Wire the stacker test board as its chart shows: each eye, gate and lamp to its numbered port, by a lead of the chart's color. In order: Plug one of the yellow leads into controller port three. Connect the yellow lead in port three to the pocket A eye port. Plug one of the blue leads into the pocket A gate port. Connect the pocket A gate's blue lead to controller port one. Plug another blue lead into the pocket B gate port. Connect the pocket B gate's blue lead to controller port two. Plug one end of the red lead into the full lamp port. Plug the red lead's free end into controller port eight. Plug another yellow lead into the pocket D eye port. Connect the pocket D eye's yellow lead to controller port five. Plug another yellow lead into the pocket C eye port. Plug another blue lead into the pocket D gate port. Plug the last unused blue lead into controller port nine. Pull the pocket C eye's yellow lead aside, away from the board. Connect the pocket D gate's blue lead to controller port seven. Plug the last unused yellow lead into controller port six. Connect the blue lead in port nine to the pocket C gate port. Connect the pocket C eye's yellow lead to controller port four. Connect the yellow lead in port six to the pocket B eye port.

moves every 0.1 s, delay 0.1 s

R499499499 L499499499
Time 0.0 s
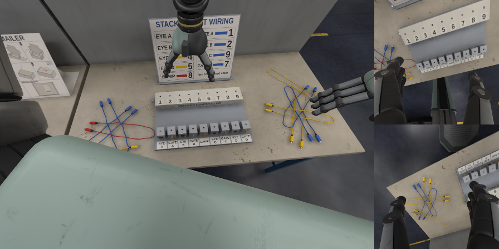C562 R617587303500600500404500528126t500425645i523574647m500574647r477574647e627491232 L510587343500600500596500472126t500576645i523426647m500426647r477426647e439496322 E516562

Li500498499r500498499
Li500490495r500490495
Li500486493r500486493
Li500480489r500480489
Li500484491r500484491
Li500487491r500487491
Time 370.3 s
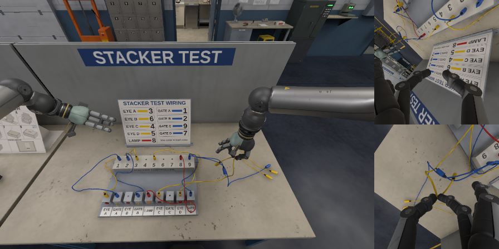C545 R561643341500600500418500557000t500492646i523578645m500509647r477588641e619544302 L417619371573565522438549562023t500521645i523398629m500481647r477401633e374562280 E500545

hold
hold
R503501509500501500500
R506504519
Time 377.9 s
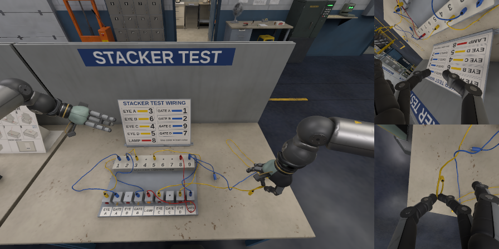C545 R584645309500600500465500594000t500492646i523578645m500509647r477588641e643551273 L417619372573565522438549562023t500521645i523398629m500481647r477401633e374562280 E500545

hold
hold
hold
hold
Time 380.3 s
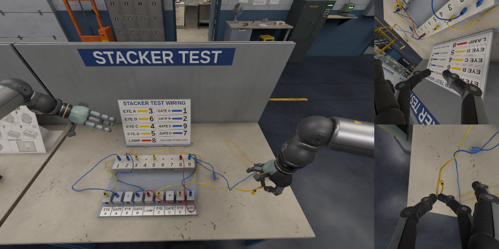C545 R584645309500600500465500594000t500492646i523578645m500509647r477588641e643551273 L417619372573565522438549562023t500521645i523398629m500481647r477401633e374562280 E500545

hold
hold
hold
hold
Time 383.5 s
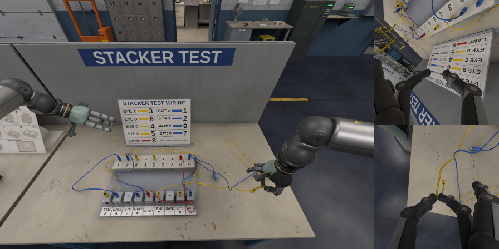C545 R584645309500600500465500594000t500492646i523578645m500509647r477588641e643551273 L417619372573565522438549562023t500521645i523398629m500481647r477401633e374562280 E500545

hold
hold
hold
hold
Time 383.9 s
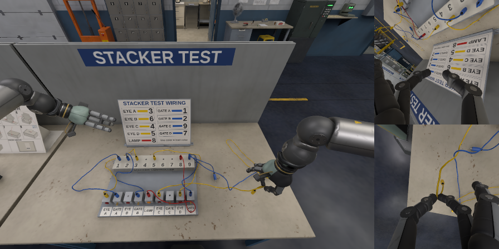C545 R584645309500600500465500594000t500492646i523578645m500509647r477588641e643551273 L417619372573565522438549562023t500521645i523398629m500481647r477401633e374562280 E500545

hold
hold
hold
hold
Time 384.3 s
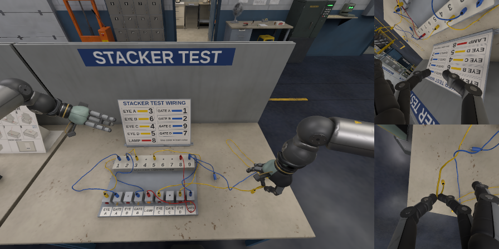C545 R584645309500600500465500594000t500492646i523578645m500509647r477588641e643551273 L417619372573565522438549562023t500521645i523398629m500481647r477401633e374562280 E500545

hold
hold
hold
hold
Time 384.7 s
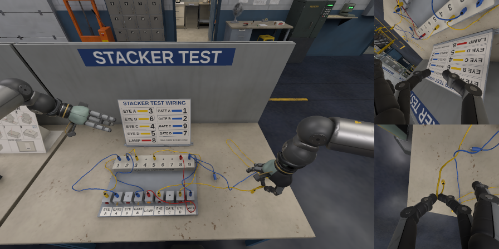C545 R584645309500600500465500594000t500492646i523578645m500509647r477588641e643551273 L417619372573565522438549562023t500521645i523398629m500481647r477401633e374562280 E500545

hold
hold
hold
R501501498
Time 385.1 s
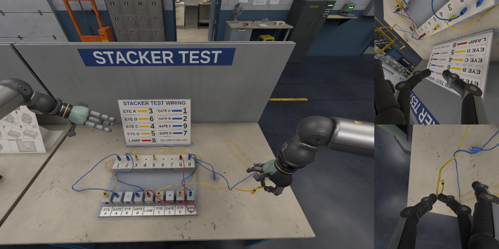C545 R584645309500600500465500594000t500492646i523578645m500509647r477588641e643551273 L417619372573565522438549562023t500521645i523398629m500481647r477401633e374562280 E500545

R505506492
R509512487e505503490
R511516484
R512517484
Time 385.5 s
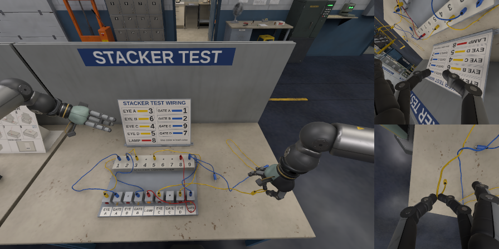C545 R587650305500600500465500594000t500492646i523578645m500509647r477588641e645552269 L417619372573565522438549562023t500521645i523398629m500481647r477401633e374562280 E500545

R512518482
R511517484
R509518485
R506518488
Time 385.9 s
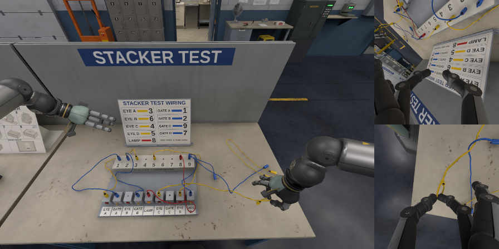C545 R591658298500600500465500594000t500492646i523578645m500509647r477588641e648556262 L416619372573565522438549562023t500521645i523398629m500481647r477401633e374562281 E500545

R499516494
R495515498
R492514500
R490514500
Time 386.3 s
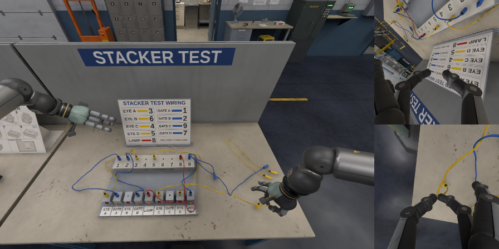C545 R589665297500600500465500594000t500492646i523578645m500509647r477588641e647559265 L417619372573565522438549562023t500521645i523398629m500481647r477401633e374562281 E500545

R487514501
R484515501
R482515501e486505527
R481516502
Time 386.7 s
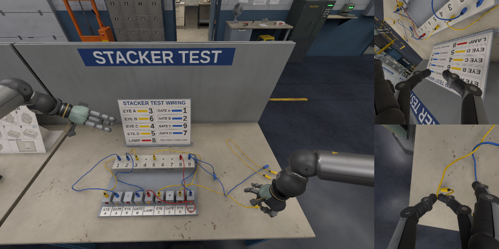C545 R584671298500600500465500594000t500492646i523578645m500509647r477588641e644561272 L417619372573565522438549562023t500521645i523398629m500481647r477401633e374562281 E500545

R481516503
R481517502500500500500
R482517502
R482517502
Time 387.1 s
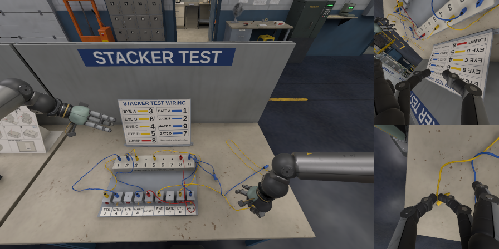C545 R575679299500600500465501594000t500492646i523578645m500509647r477588641e637565283 L417620372573565522438549562023t500521645i523398629m500481647r477401633e374562280 E500545

R483518503
R484519503
R486517502
R489514501
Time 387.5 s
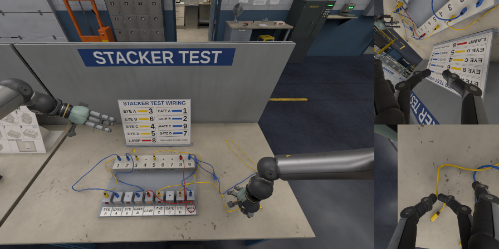C545 R567688301500600500465500594000t500492646i523578645m500509647r477588641e629573292 L417620372573565522438549562023t500521645i523398629m500481647r477401633e374562280 E500545

R494508500
R498502500
hold
hold
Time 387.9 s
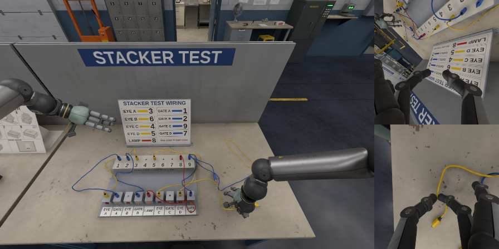C545 R565690301500600500465500594000t500492646i523578645m500509647r477588641e627574293 L417619372573565522438549562023t500521645i523398629m500481647r477401633e374562280 E500545

hold
R506490495e505492497
R512481491e513485491
R515476488
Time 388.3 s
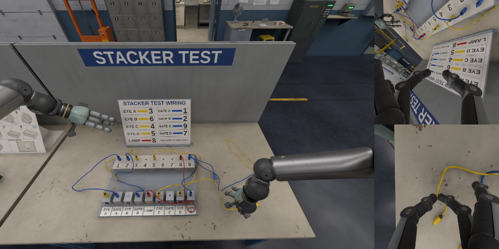C545 R568686299500600500465500594000t500492646i523578645m500509647r477588641e630571291 L417620372573565522438549562023t500521645i523398629m500481647r477401633e374562280 E500545

R516475487
R517479485500502500500
R517486482500504500500
R516497479500505499500
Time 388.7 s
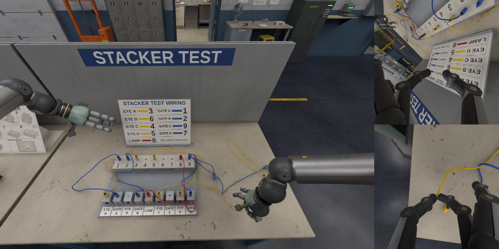C545 R574678294500600500467500594000t500492646i523578645m500509647r477588641e636567284 L417619372573565522438549562023t500521645i523398629m500481647r477401633e374562280 E500545

R513508480500505499500e511509480
R509517484500504500500
R505523489500502500500
R502523493
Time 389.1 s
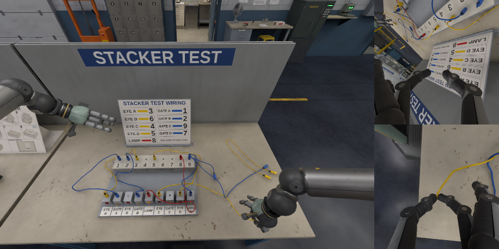C545 R578683287500600500473500596000t500492646i523578645m500509647r477588641e641570275 L417619372573565522438549562023t500521645i523398629m500481647r477401633e374562281 E500545

R501521495
R501512497
hold
hold
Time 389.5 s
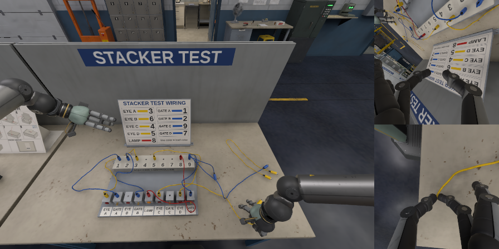C545 R578689285500600500473500596000t500492646i523578645m500509647r477588641e640573275 L417619372573565522438549562023t500521645i523398629m500481647r477401633e374562280 E500545

hold
hold
Rt500524487
Rt500518490i500505498m500472485r500503498
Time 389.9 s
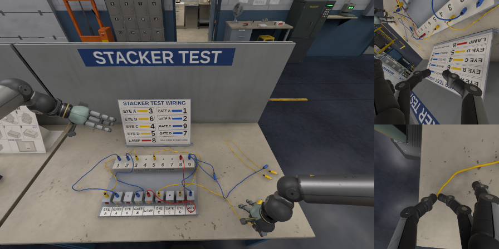C545 R578689286500600500473500596000t500492646i523578645m500509647r477588641e640573276 L417619372573565522438549562023t500521645i523398629m500481647r477401633e374562281 E500545

R500499499t500504496i500514492m500489494r500509493
Rt500492499i500520488m500505499
Rt500489499i500515490m500509499
Rt500489499i500513490m500510500r500506496
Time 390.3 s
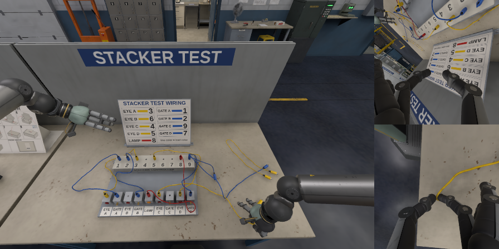C545 R578689286500600500473500596004t500489645i523593637m500510646r477593638e640573275 L417619372573565522438549562023t500521645i523398629m500481647r477401633e374562280 E500545

Rt500492500r500506495
Rt500497500i500506495m500502500r500505496
Rr500507494
Rm500499500
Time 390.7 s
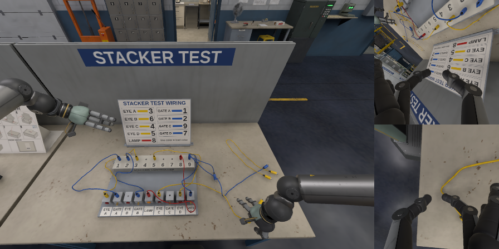C545 R578689286500600500473500596020t500480645i523603629m500518646r477599633e640573275 L417619372573565522438549562023t500521645i523398629m500481647r477401633e374562280 E500545

hold
R501499499
R501498499
R500489500500498500500
R498477501500495500500
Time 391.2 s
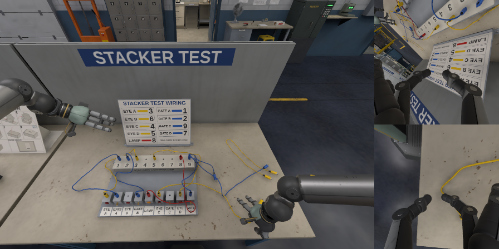C545 R578688286500600500473500596019t500480645i523603629m500517646r477602629e640572275 L417619372573565522438549562023t500521645i523398629m500481647r477401633e374562280 E500545

R497472502500490500500
R497474503500485500500
R496477505500482500500e498487508
R495479507500481500500
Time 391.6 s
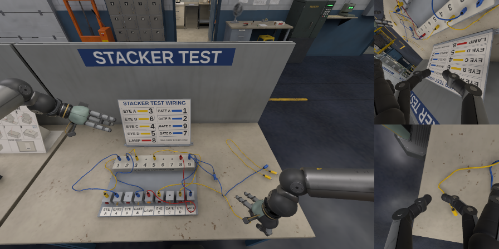C545 R577677287500600500456500590019t500480645i523603629m500517646r477602629e641567276 L417619372573565522438549562023t500521645i523398629m500481647r477401633e374562281 E500545

R494480508500481500500
R494481508499481500500
R494481511500481500500
R493482511500481501500
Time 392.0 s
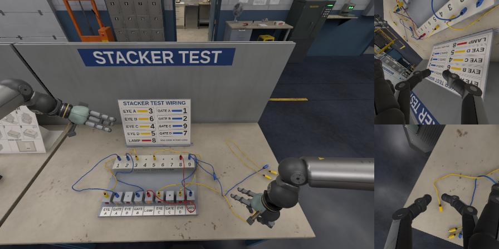C545 R575669291500600500435500576019t500480645i523603629m500517646r477602629e640564278 L417619372573565522438549562023t500521645i523398629m500481647r477401633e374562280 E500545

R492484513500481501500
R493487515500481500500
R493490517500481500500
R492493519500481500500e490493516
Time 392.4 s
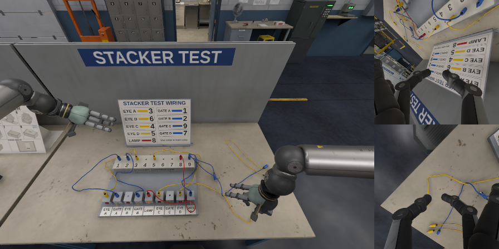C545 R572662298500600500414500551019t500480645i523603629m500517646r477602629e637560284 L417619372573565522438549562023t500521645i523398629m500481647r477401633e374562280 E500545

R492496519500481500500e489493517
R493497520500481500500e488494516
R493499520500481500500
R493499520501481501500
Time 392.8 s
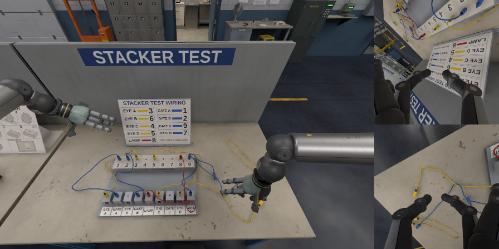C545 R568660307501600500403501524019t500480645i523603629m500517646r477602629e632557291 L417619372573565522438549562023t500521645i523398629m500481647r477401633e374562280 E500545

R493500519501481501500
R493499520501481501500
R493499521500481500500
R494499520500481500500
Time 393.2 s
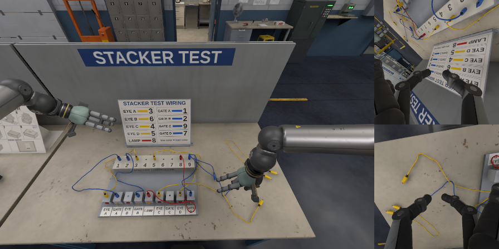C545 R565661315500600500400500496019t500480645i523603629m500517646r477602629e628557295 L417619372573565522438549562023t500521645i523398629m500481647r477401633e374562280 E500545

R493499520501481500500
R493500520501481501500e487495512
R493500519500481501500
R494499520501481500500
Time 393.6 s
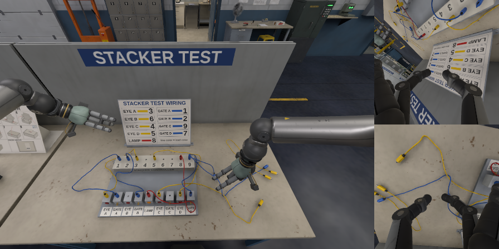C545 R562661325500600500406500467019t500480645i523603629m500517646r477602629e622555300 L417619372573565522438549562023t500521645i523398629m500481647r477401633e374562280 E500545

R493499520501482500500
R493499520501481500500
R491499519500481501500
R490500518500481501500
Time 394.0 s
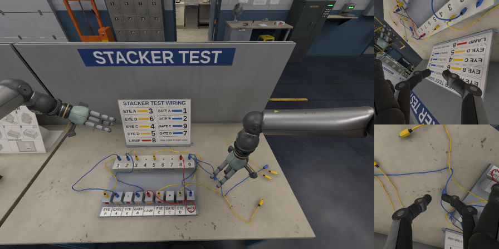C545 R559661333500600500417500445019t500480645i523603629m500517646r477602629e618554304 L417619372573565522438549562023t500521645i523398629m500481647r477401633e374562280 E500545

R489500516501481500500
R487499516501481500500
R485499514501481500500
R484499513501481500500e479496512
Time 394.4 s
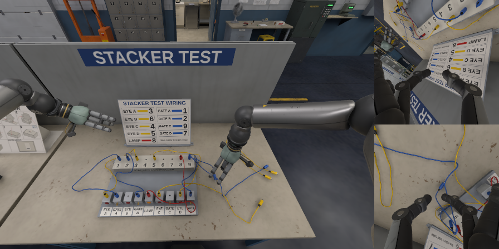C545 R553661342500600500439500421019t500480645i523603629m500517646r477602629e609553310 L417619372573565522438549562023t500521645i523398629m500481647r477401633e374562280 E500545

R483500512500481501500e476494512
R482500511500481501500e477497511
R482500510501481500500
R483503509501481500500
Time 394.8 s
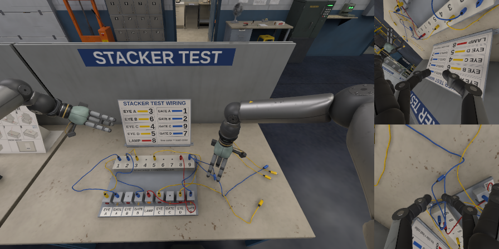C545 R546661346500600500461499408019t500480645i523603629m500517646r477602629e602552313 L417619372573565522438549562023t500521645i523398629m500481647r477401633e374562280 E500545

R483506509501481500500
R485512507500482500500
R489519506500485501500
R494526504501488501500
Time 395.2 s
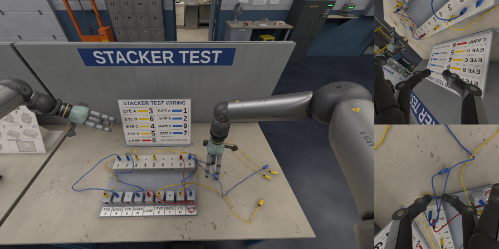C545 R538664351501600500489500401019t500480645i523603629m500517646r477602629e592553317 L417619371573565522438549562023t500521645i523398629m500481647r477401633e374562280 E500545

R499526500501493500500
R501521499
R501517499
R501516498
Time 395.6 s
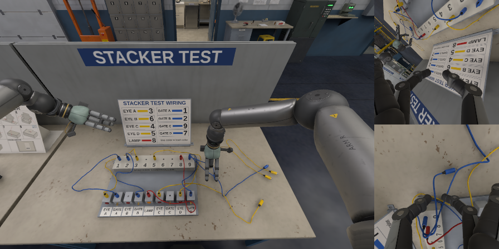C545 R536674352500600500500500400019t500480645i523603629m500517646r477602629e588559318 L417619371573565522438549562023t500521645i523398629m500481647r477401633e374562280 E500545

R501510499
hold
hold
hold
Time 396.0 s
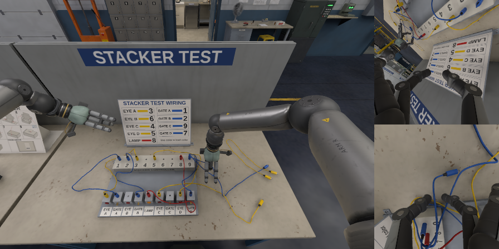C545 R536679352500600500500500400019t500480645i523603629m500517646r477602629e587562318 L417619371573565522438549562023t500521645i523398629m500481647r477401633e374562280 E500545

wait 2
Rt500501500
Rt500504500m500496500
Rt500505500
Rt500505500m500496500
Rt500505500m500495500
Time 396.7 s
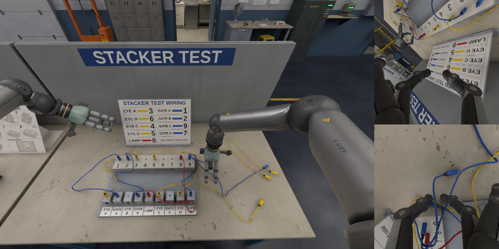C545 R536679352500600500500500400013t500484645i523603629m500515646r477602629e587562318 L417619371573565522438549562023t500521645i523398629m500481647r477401633e374562280 E500545

Rt500505500
Rt500505500m500495500
Rt500505500m500495500
Rt500505500m500495500
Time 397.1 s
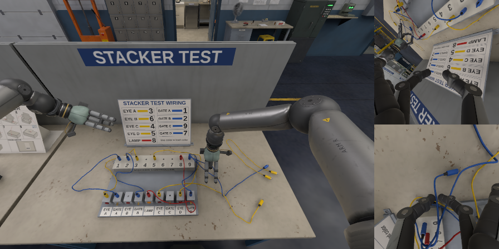C545 R536679352500600500500500400002t500489645i523603629m500509647r477602629e587562318 L417619371573565522438549562023t500521645i523398629m500481647r477401633e374562280 E500545

Rt500505500m500495500
Rt500506500m500494500
Rt500506499m500493499
Rt500503499m500497499
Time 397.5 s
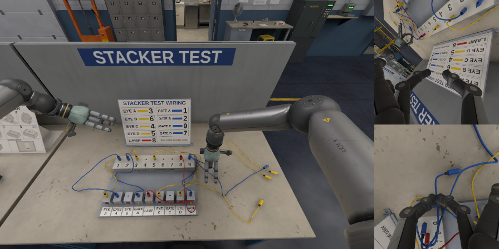C545 R536679352500600500500500400000t500491646i523603629m500508648r477602629e587562318 L417619371573565522438549562023t500521645i523398629m500481647r477401633e374562280 E500545

Rt500511495i500498502m500485493r500499501
Rt500519491i500494505m500474486r500496503
Rt500525486m500465478r500493506
Ri500494505
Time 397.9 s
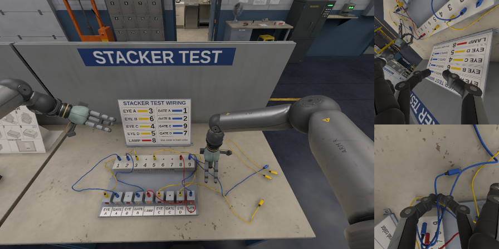C545 R536679352500600500500500400000t500491646i523599633m500508648r477599632e587562318 L417619371573565522438549562023t500521645i523398629m500481647r477401633e374562280 E500545

Ri500494505r500494505
Ri500494505r500494505
Ri500493505r500493505
hold
